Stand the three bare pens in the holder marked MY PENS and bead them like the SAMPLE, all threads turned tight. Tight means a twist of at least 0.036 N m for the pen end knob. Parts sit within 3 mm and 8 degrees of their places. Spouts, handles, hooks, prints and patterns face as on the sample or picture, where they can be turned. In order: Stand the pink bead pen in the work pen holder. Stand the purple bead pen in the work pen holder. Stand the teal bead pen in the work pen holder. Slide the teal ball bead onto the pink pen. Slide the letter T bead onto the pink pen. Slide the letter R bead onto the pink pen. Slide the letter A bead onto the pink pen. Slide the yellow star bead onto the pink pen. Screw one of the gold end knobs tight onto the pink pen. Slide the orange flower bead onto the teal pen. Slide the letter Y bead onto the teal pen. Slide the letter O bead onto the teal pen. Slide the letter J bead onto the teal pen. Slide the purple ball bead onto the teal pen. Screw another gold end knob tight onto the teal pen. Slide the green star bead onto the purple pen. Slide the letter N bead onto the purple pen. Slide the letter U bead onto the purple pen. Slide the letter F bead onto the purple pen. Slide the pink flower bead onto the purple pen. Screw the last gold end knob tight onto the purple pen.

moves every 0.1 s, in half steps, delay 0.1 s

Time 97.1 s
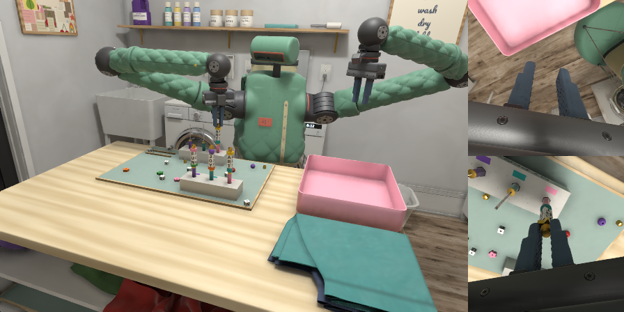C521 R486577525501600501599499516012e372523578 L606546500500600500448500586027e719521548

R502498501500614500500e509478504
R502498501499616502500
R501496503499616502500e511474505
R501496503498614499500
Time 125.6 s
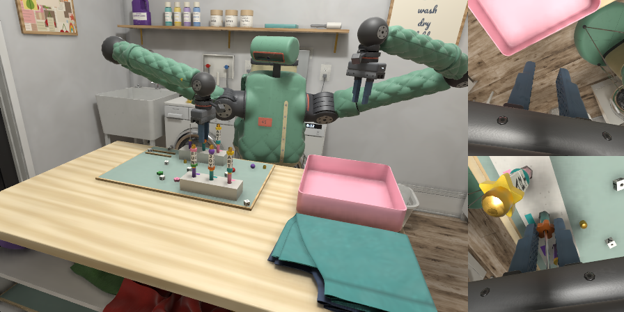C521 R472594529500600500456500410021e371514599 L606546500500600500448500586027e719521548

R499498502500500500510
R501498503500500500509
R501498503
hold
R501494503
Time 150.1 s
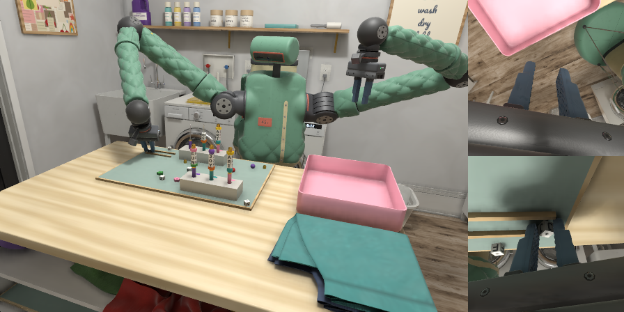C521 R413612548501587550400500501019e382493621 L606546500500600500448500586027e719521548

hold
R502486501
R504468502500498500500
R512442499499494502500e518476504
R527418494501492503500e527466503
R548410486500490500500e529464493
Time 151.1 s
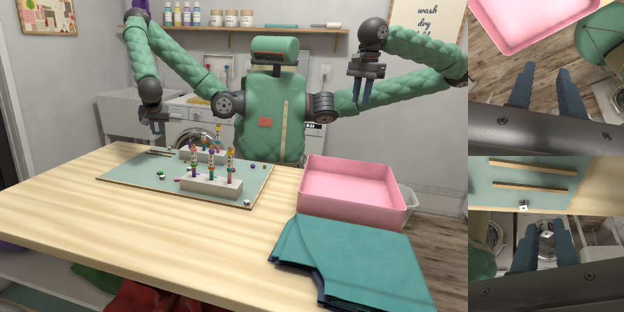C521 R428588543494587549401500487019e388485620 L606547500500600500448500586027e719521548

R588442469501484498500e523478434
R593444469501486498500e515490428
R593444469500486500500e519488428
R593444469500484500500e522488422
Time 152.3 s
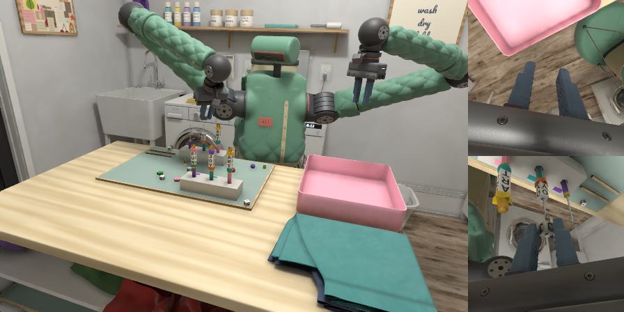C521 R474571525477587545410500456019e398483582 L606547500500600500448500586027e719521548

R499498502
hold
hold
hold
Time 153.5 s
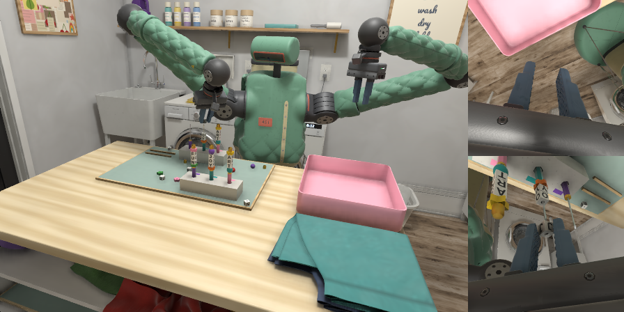C521 R473574528478587544410500456019e396484583 L606546500500600500448500586027e719521548

R498528505
R500538504
R500538504
R498530505
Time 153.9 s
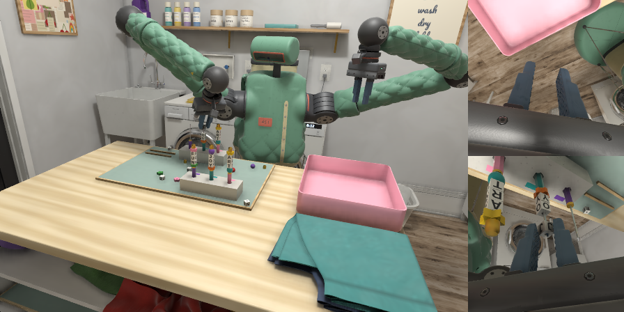C521 R472581529478587545410499456019e395486580 L606547500500600500448500586027e719521548

R498516505
hold
hold
hold
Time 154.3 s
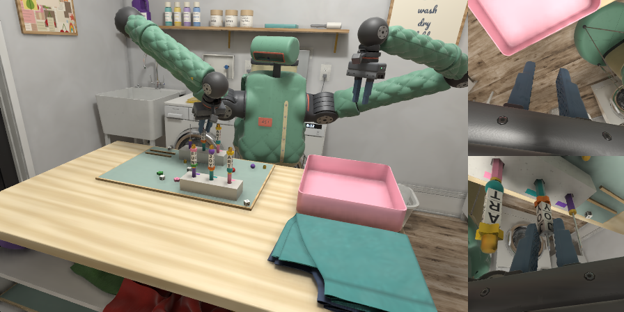C521 R472584529478587545410500456019e395487580 L606546500500600500448500586027e719521548

R500498500500500500510 L499498502500500500503
R499498502500500500509
hold
hold
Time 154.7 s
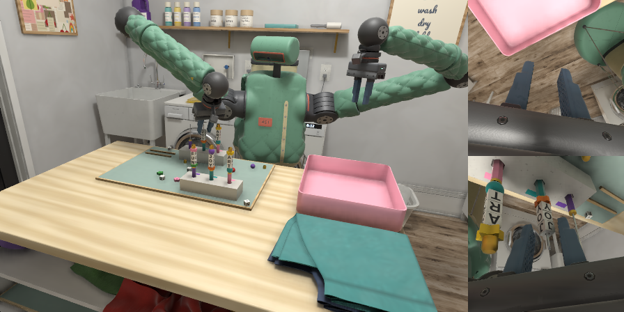C521 R472584529478587545410500456028e395487580 L606547500500600500448500586030e719521548

R499494502 L494500504
R499478502498504499500 L471518507498496499500
R497458501496508500500 L441540509498492499500
R487430501493518501500 L420554512500488500500
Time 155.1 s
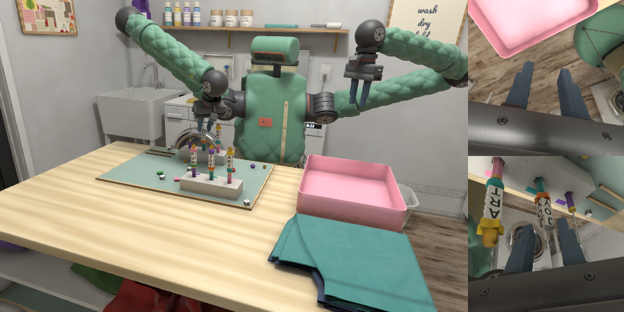C521 R472580529479587544409499458028e395486583 L601551501500600500446501584030e716520544

R474412499490524502500e485496559 L415558514500488500500e448478444
R453410497490526502500 L412560515500488500500e443474442
R439424495490524502500 L412558515500488500500e437476439
R437446494490526502500 L413560514500486500500e433482435
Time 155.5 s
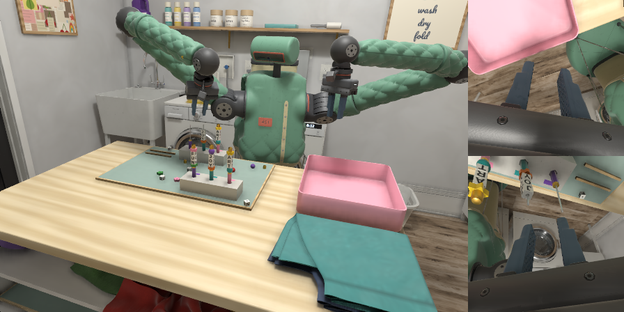C521 R464563528485590541403496475028e389487597 L583563504501600500439500579030e705514534

R443466494489528504500 L413562514500486500500e428484435
R442476492487532505500 L413562514499488502500e424484435
R434480490485536504500 L415560514499488502500e421488436
R418480492485536504500 L417558513499488502500e418490437
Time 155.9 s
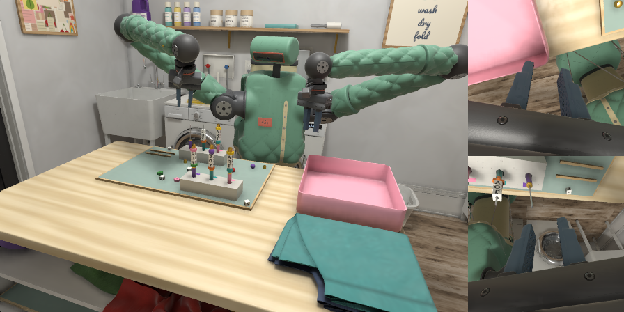C521 R451558526492593536400492497028e383493609 L565576506501600500432501573030e689510521

R401482491485534504500 L415560514499488502500e410492436
R396484488487532505500 L417558515499488502500e409496440
R395486486488532503500e483528547 L417560513500488500500e404502440
R393482485487532505500e500504550 L417560513502486501500e399504442
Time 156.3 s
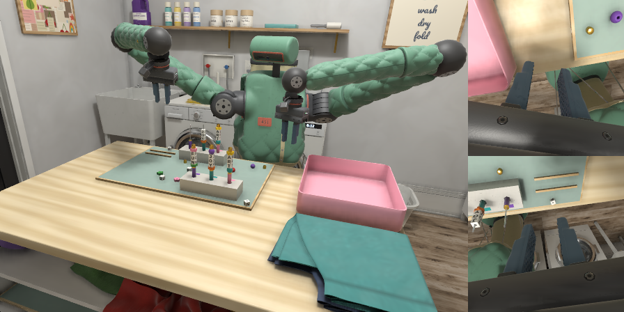C521 R430555523498596528403491522028e375503621 L547589509501600500426501567030e670508509

R392480487487532505500e497508545 L417560513499486502500e396506445
R394482488487532505500e504498539 L417558513499488502500e394508448
R390484486487532505500e514484537 L416560513499488502500e390512451
R390482486486532507500e511486529 L422554513499488502500e398514459
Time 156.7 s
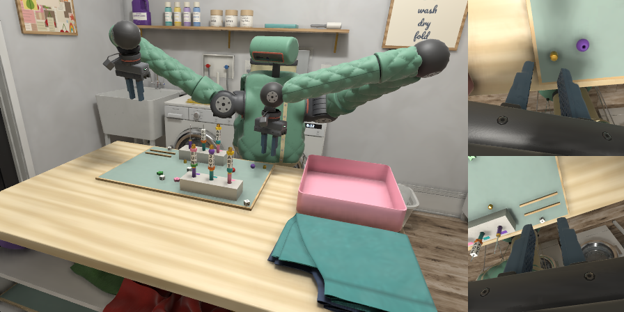C521 R407552520501598519411492545028e376503632 L529602511501600500420500560030e649509500

R392482487487532505500e500504520 L436544511499490502500e414516468
R392482487487532505500 L464528508
R390482486485532504500 L488510503
R390480486484532506500
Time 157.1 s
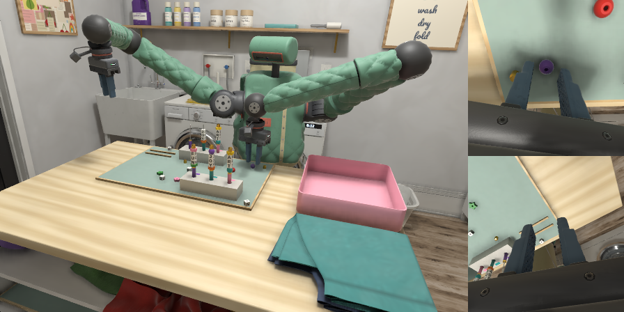C521 R384550517502599510424495564028e375506638 L520609513500600500417500556030e638510496

R392480487487532505500
R398482487489530506500e498502490
R415486488489526504500e499500488
R450490493
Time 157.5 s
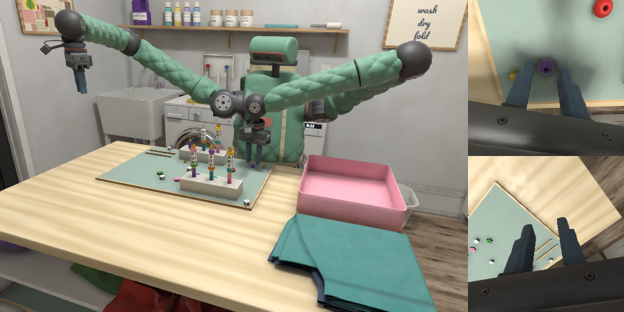C521 R363547514501600501439499579028e375507639 L520609512500600500417500556030e638510496

hold
R502496501499500502500
hold
R503496503 L501500503
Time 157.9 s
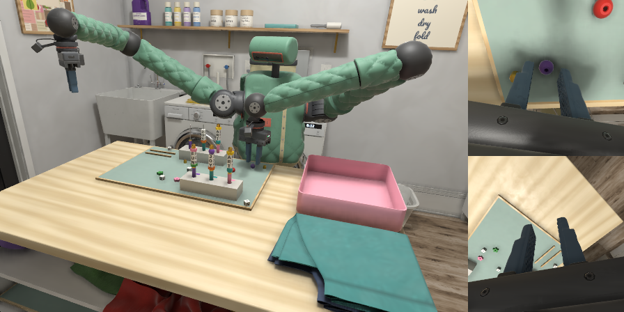C521 R361547514500600500441500581028e375507639 L520609512500600500417500556030e638510496

L501508503
L501518503
L503522503
L504518502
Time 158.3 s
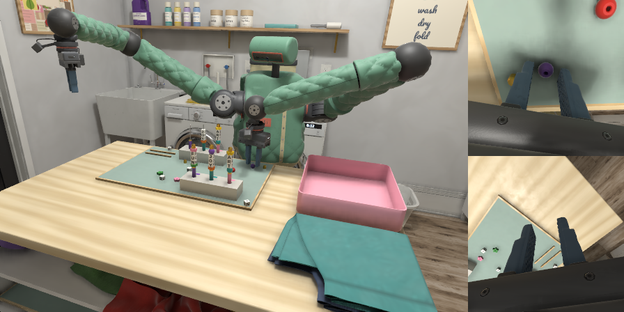C521 R361547514500600500441500581028e375507639 L520612513500600500417500556030e637512495

L502508501
L501502503
hold
hold
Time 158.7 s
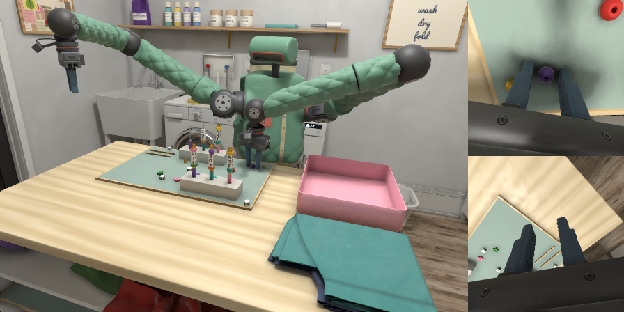C521 R361547514500600500441500581028e375507639 L520613513500600500417500556030e637513494

L502496501500500500483
hold
hold
hold
hold
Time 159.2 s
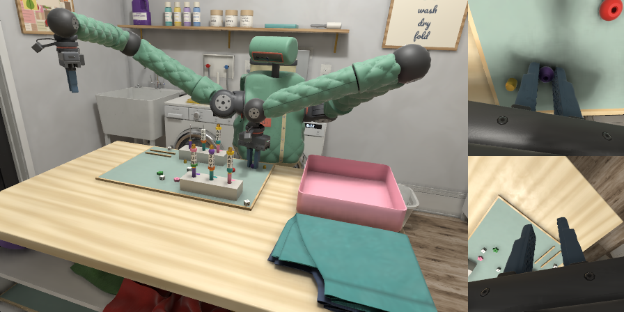C521 R361547514500600500441500581028e375507639 L520613513500600500417500556017e637513494

hold
L503496503
L503480503500502500500
L501460503500506500500
L495434502500516500500
L489416506500524500500e497476512
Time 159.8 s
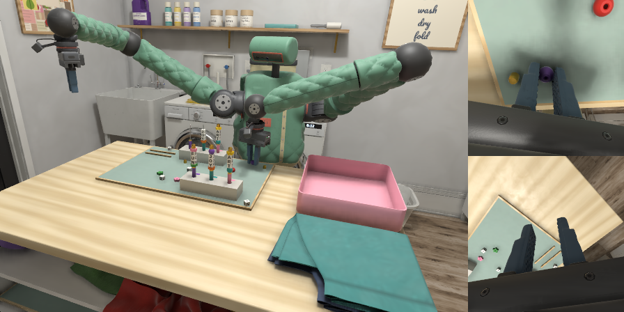C521 R361547514500600500441500581028e375507639 L520606513500600500420500560017e638511496

L474404510500528500500
L462404516500530500500
L455420517500532500500
L455434517500532500500
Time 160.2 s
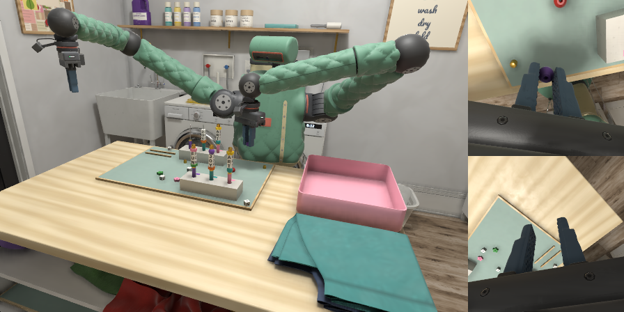C521 R361547514500600500441500581028e375507639 L513588515500600500434500575017e635505498

L450442519500534500500
L445446521500534500500e439492495
L432446524499536502500e425492495
L424444527499536502500
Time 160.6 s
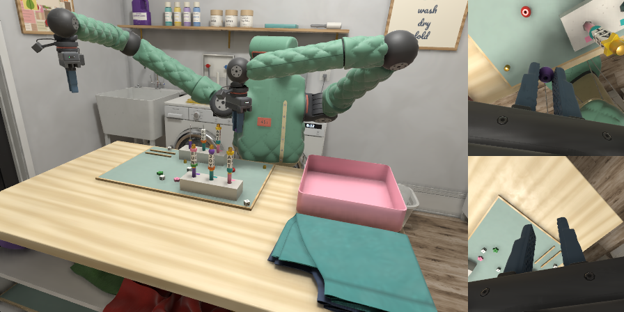C521 R361547514500600500441500581028e375507639 L501577519500600500455500589017e624502498

L423450529500538500500
L429458527500536500500
L439466523500536500500
L445474521499536502500
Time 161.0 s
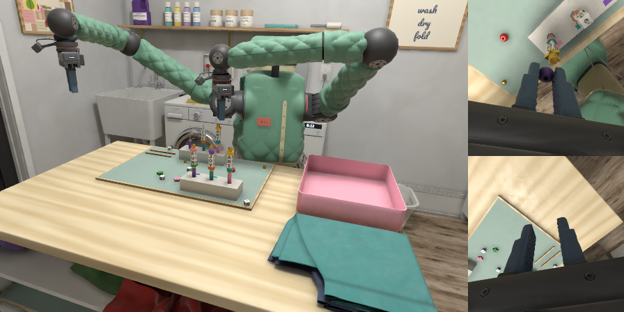C521 R361547514500600500441500581028e375507639 L486568524501600500480500598017e608502498

L445486521499532502500
L442498522500530500500
L457520518500524500500
L473534512500520500500
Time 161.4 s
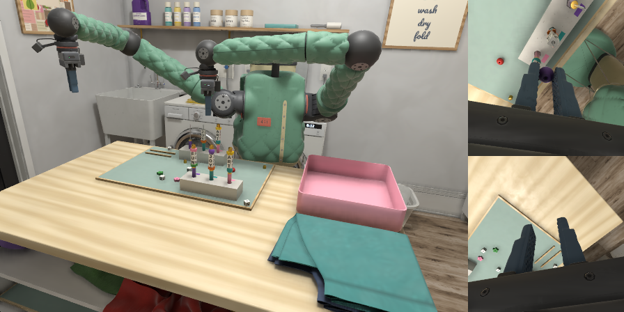C521 R361547514500600500441500581028e375506639 L474568528501600500501500600017e596505497

L491526505499512502500e477520492
Le486510496
hold
hold
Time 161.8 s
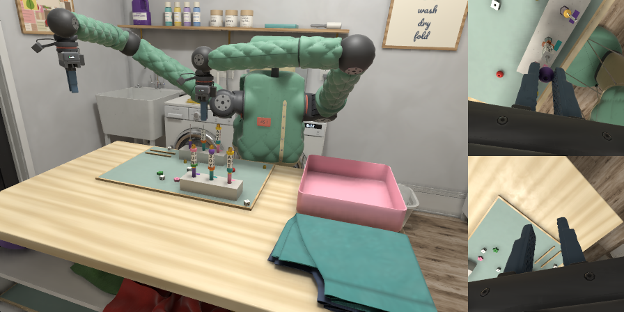C521 R361547514500600500441500581028e375506639 L473572528500600500507500600017e595507496

L498510504
L497520503
L497522501
L499516502
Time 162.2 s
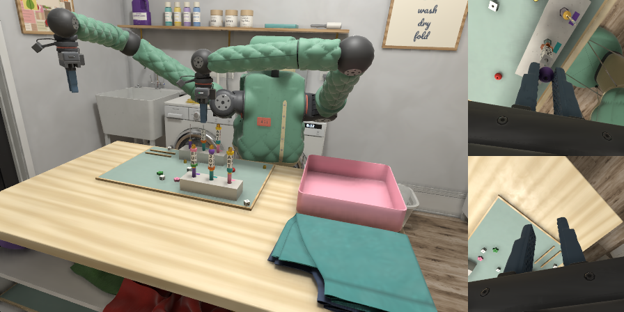C521 R361547514500600500441500581028e375506639 L472575529500600500506500600017e593509495

L502516505
L504518506
L504520506
L503518503
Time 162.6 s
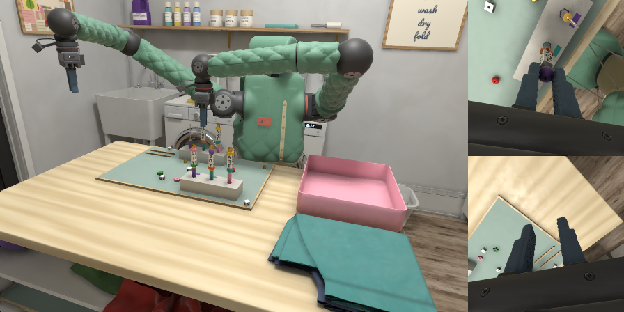C521 R361547514500600500441500581028e375506639 L472580529500600500506500600017e593510494

L503510503
hold
hold
hold
L501500503500500500510
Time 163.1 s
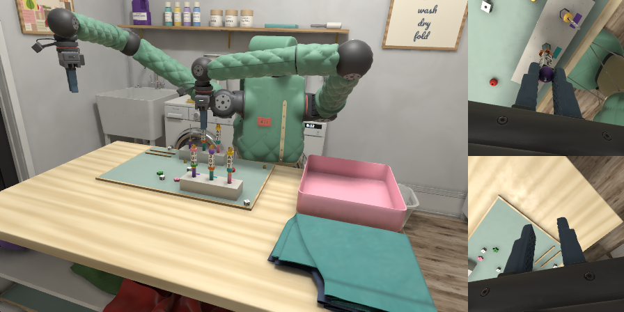C521 R361547514500600500441500581028e375506639 L472581529500600499506500600017e593511494

hold
hold
hold
L504496502
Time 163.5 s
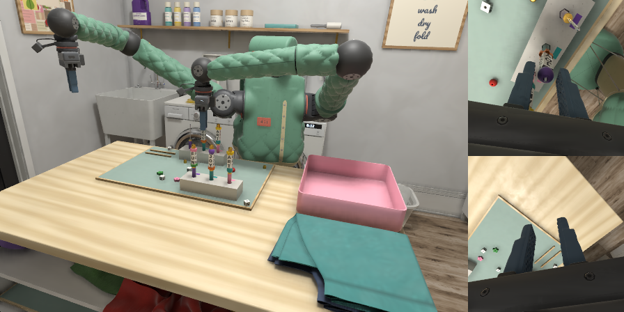C521 R361547514500600500441500581028e375506639 L472581529500600500506500600027e592511494

hold
L503486503500498500500
L501470503500492500500
L498450499500482500500
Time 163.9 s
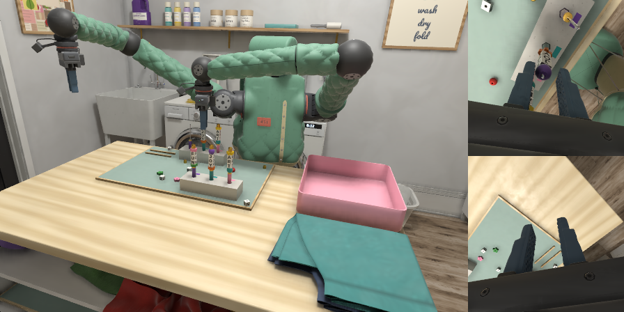C521 R361547514500600500441500581028e375506639 L472579529500600500504500600027e593510495

L491434496500472500500e490464522
L480432491500464500500e481460527
L471444487500460500500e471468526
L457464479500458500500e457480522
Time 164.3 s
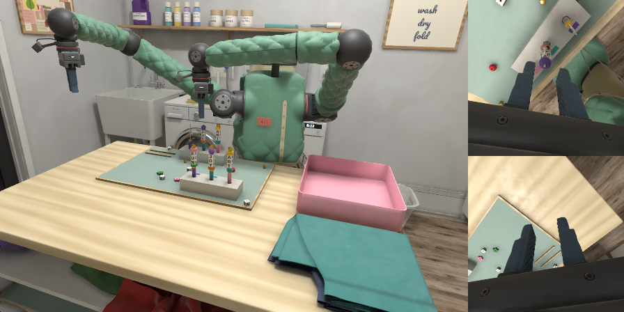C521 R361547514500600500441500581028e375507639 L468567527500600500481500598027e591501500

L447486472500460500500
L449510473499460502500
L462536481499460502500
L477550488499460502500
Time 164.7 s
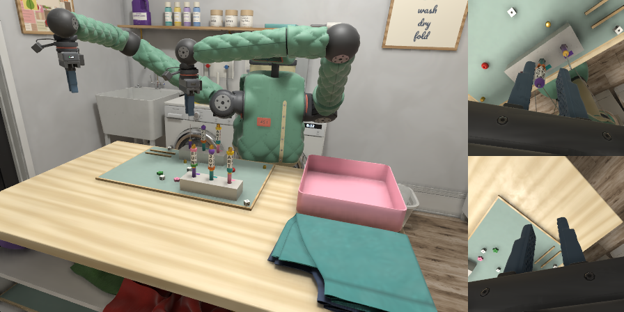C521 R360547514500600500441500581028e375507639 L458569522500600500453500588027e583500503

L487554494500460500500
L495556498498460499500
L496562500497460501500
L497572501499460502500
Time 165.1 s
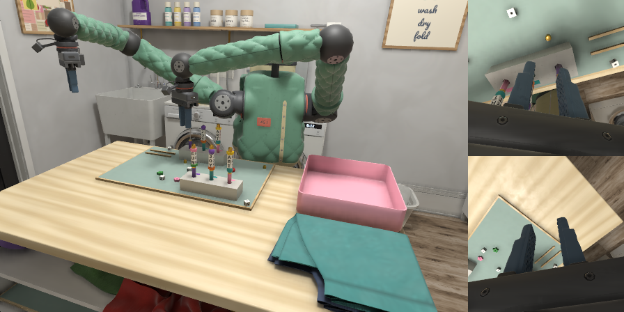C521 R361547514500600500441500581028e375507639 L456581521500600500430500572027e579500504

L500578500500460500500
L502580501500458500500
L502580501499458502500e466514502
L503578503499462502500
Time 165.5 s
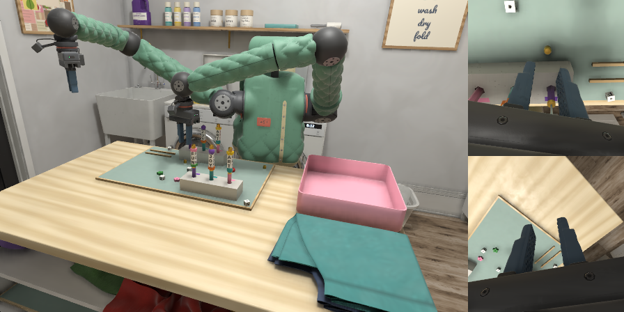C521 R361547514500600500441500581028e375507639 L455598521500600500412500548027e574502504

L504566502500468500500
L502546501500476500500
L502522501
hold
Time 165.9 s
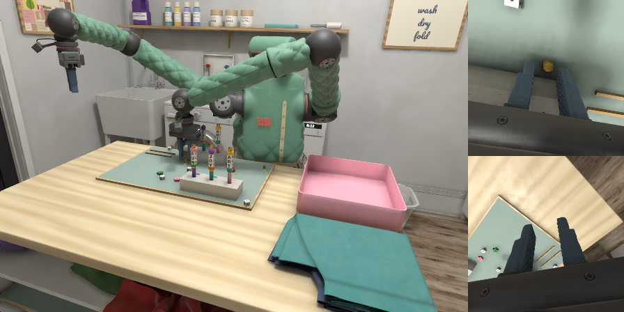C521 R361547514500600500441500581028e375507639 L455609521500600500405500532027e571503504

hold
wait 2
L499508502
L498518504
L498522504
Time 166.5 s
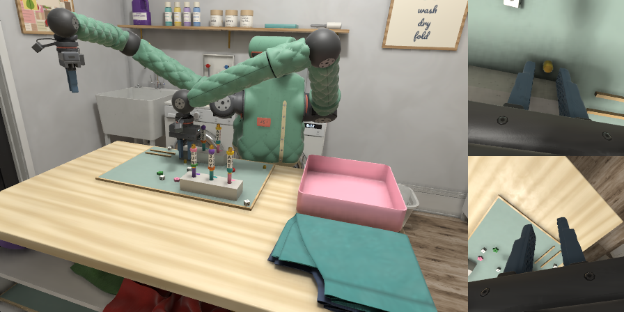C521 R361547514500600500441500581028e375507639 L455610521500600500405500533027e570504504

L501518503
L501510503
hold
hold
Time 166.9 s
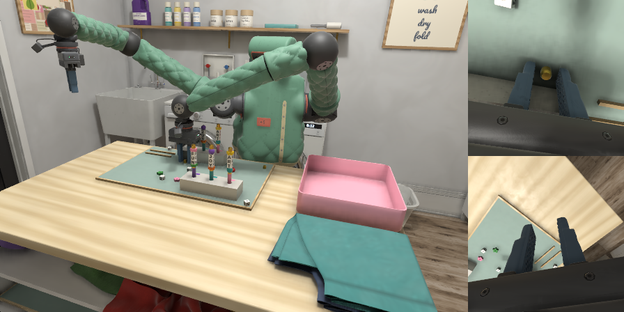C521 R361547514500600500441500581028e375507639 L455613521500600500405500533027e569506504

hold
L502498501500500500481
hold
hold
hold
